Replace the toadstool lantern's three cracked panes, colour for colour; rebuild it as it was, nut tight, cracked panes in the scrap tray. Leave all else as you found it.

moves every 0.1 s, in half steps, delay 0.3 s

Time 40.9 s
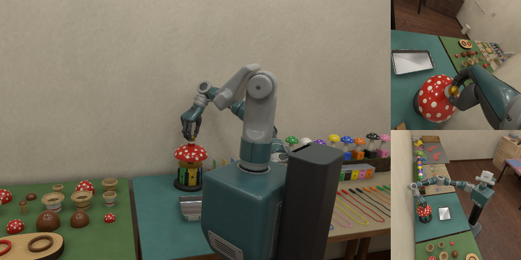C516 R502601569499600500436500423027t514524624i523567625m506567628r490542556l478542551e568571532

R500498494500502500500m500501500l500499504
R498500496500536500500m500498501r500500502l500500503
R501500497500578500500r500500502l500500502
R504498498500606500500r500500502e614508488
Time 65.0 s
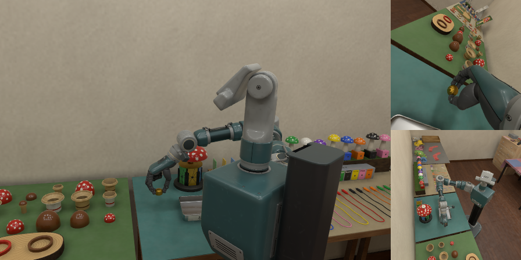C516 R472639511501600500401500484022t515527624i524564625m506563625r490543556l478542551e575578533

R489526472
Rt500514496i498491497m500496498
hold
R499498498500502500500
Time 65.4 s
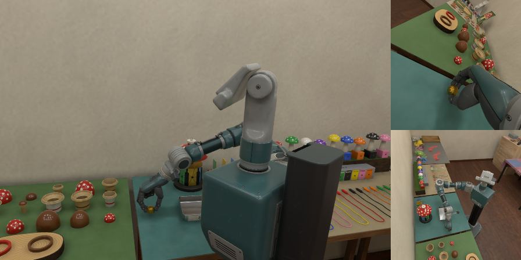C516 R466652499500600500400500490022t515527624i524564625m506563625r490543556l478542551e564581533

hold
hold
hold
hold
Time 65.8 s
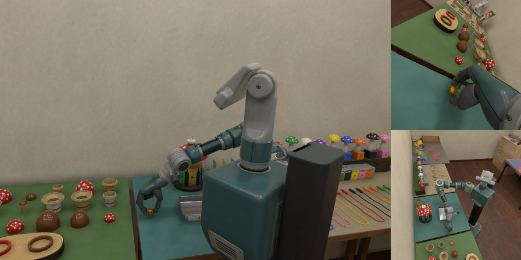C516 R465653498500600500400500491022t514527624i524564625m506564625r490543556l478542551e563582533

R501514497
R501528497t502511498i499493498m500496499
R501528497t501504500i500498500m500499500
R499514498t500499500i500501500m500501500
Rt500499500i500501500m500501500
Rt500498500i500502500m500502500
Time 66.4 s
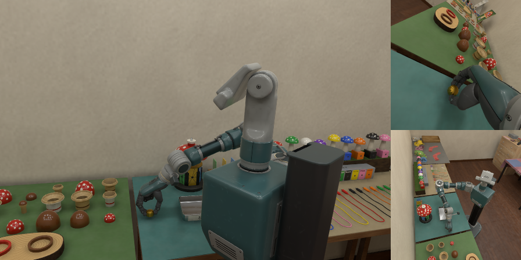C516 R465656498500600500400500491023t514526624i524564625m506564625r490543556l478542551e562584533

Rt500498500i500502500m500503500
Rt500495500i500506500m500507500r500499501l500499501
Rt500495500i500507500m500508500r500500503
Rr500499504l500499504
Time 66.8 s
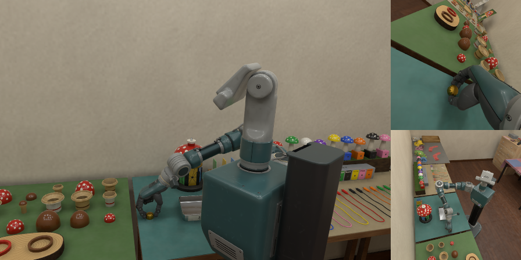C516 R465658499500600500400500491027t514524625i524566626m506565625r490543556l478542551e562585533

Rt501499500r500497505
R501498497t501499500i500502500m500502500r500498506l501499506
R501488497t501496500i500505500m500505500r500499505
R501476497l501499504
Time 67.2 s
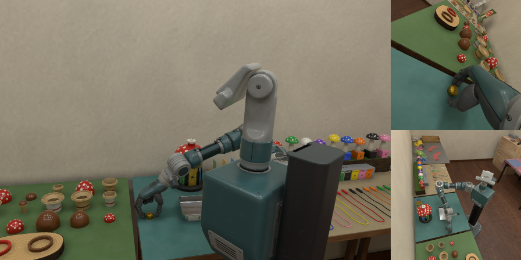C516 R465658498500600500400500491039t514519625i524573626m506574625r490542559l478540552e562585533

R498462496r500500502
R503450501
R509430518500502500500
R520416537500506500500e546458496
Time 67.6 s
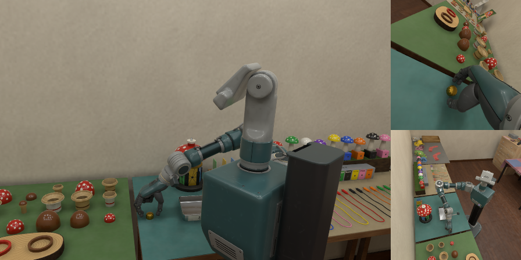C516 R465656498500600500400500491045t515517625i524577626m506577625r490540565l479539558e563584533

R530414557500510500500e558460494
R537420569500512500500
R539426575500512500500
R539428575500512500500
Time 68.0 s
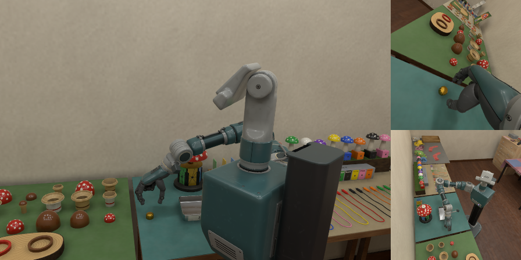C516 R467642502500600500400500493049t515515625i524579626m506579625r490540566l479539559e568577533

R540430577502512499500
R541432579502512499500
R541436580502512499500e545490488
R542440582499512498500
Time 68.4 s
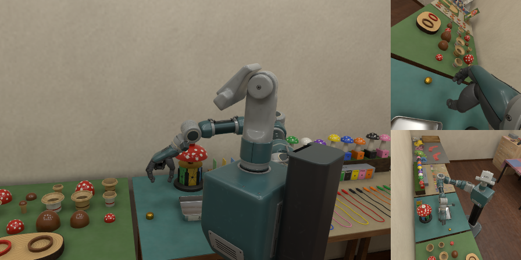C516 R475627517499600499400499501049t515515625i524579626m506579625r490540566l479539559e581573531

R544442586499512498500
R546446587500512500500
R547452589502514499500
R547454589502514499500e517494493
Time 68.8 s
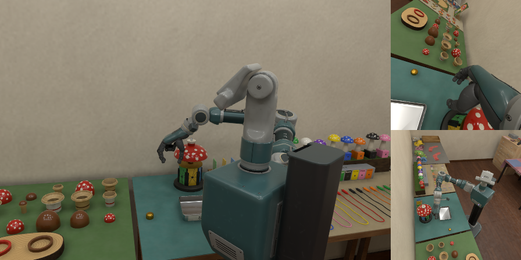C516 R483614534500600500400500510049t515515625i524579626m506579625r490540566l479539559e590572529

R546456591502512499500
R544460588502512499500
R538470573500510500500
R528476553500506500500
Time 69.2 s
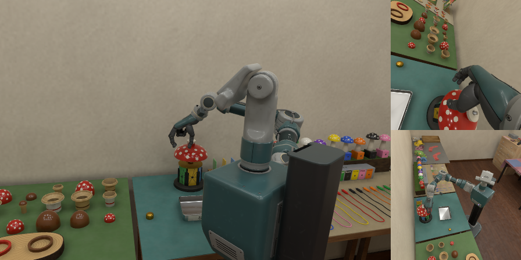C516 R493604553500600499402500519049t515515625i524579626m506579625r490540566l479539559e595572528

R515486526502504499500
R505494507
hold
hold
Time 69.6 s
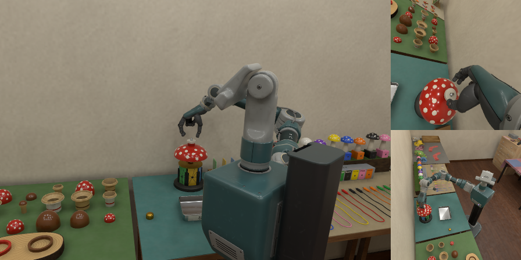C516 R500598567499600499403500525049t515515625i524579626m506579625r490540566l479539559e595571528

R498514496
R499530498t500504500i500496500m500497500
R499538498t500506500i500494500m500495500
R501534497i500494500m500495500
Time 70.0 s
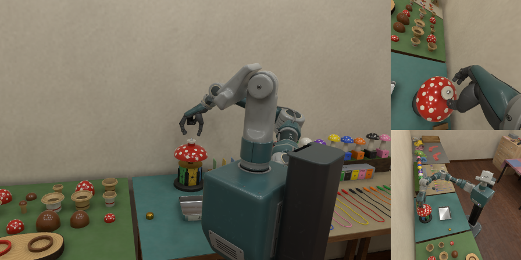C516 R501597570500600500403500526049t515515625i524579626m506579625r490540566l479539559e595571528

R500524496t500505500i500493500m500495500
R500514496t500504500i500494500m500495500
R498506496t500499500i500493500m500495500
Ri499499500m500495500
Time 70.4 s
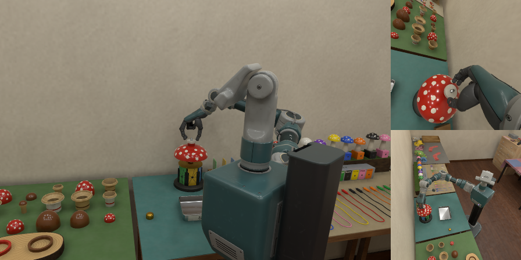C516 R501603570500600500403500526039t515520625i524573626m506575625r490540566l479539559e596573528

Ri499500499m500495500
Rm500498500
Rt500509499i500492499m500497499r500500499l500500499
Rt501516497i499489498m500495497r500500497l500500497
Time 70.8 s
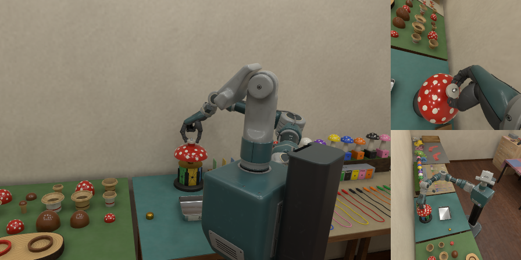C516 R501605570500600500403500526035t515519625i524569626m506569625r490540566l479539559e596574528

Rt501514497
R502496495t502516497m500494498r500500497l501500497
Ri499490498r500500497l501501497e500496500
Rr500500497
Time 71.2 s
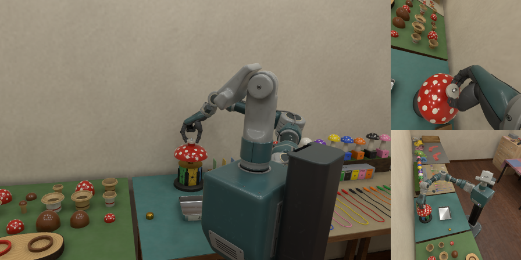C516 R501605570500600500403500526032t515520625i524568626m506567625r490540565l479539558e596574528

Rt502517496i499488497m500492497r500500497l500500498
Rt502518496r500500497l500500498
Rt503520495i498487496m499490496l500500498
Rr500501498l500501498
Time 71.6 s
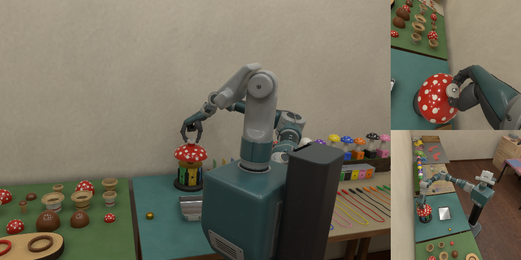C516 R501605570500600500403500526032t515521624i524568626m506568625r490540561l479540555e597573528

R500496496
R500494496m500491497l500501499
R501492497r499501499l500501499
R500486496
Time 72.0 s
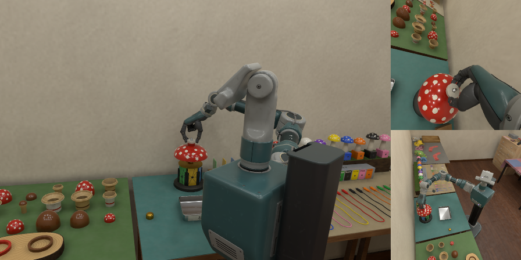C516 R501605570500600500403500526031t514522624i524568626m506567625r491540558l479540552e597573528

R500478496
R500464496i498486496r500502499
R501448497
R495452483500502500500
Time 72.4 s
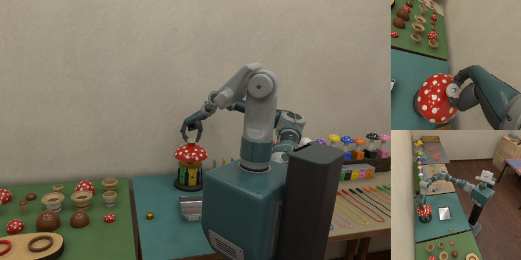C516 R501604570500600500403500526031t514522624i524568626m506567625r490541557l478541551e597573528

R486476454500506500500e504484494
R477512427500510500500
R475542413500512500500
R474562409500512500500
